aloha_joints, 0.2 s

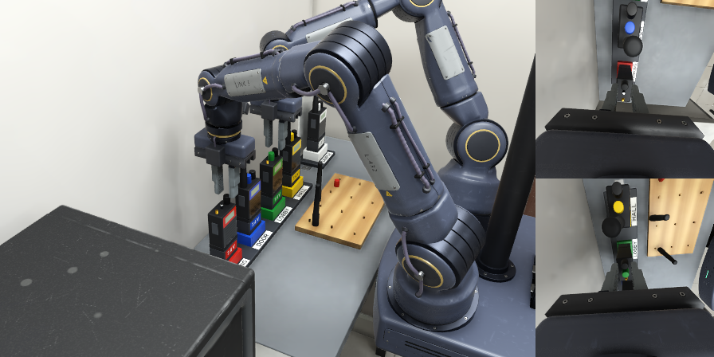R joints -17 34 9 85 -25 71 -56, 489 -78 195, 0 0 -100, -100 0 0, 22. L joints -14 29 1 89 -21 68 114, 488 151 195, 0 0 -100, -100 0 0, 23. Torso joints 540. Base. Camera 17 915 763, 38 -77 -52, -89 -45 1
[-0.237, 0.501, 0.018, 1.556, -0.375, 1.194, 1.982, 0.21, -0.294, 0.601, 0.150, 1.490, -0.430, 1.235, -0.969, 0.20, 0.540, 0.000, 0.000, 0.000]

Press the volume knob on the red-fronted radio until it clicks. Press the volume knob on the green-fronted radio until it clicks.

[-0.238, 0.502, 0.018, 1.553, -0.374, 1.196, 1.982, 0.00, -0.293, 0.602, 0.150, 1.488, -0.430, 1.237, -0.971, 0.00, 0.540, 0.000, 0.000, 0.000]
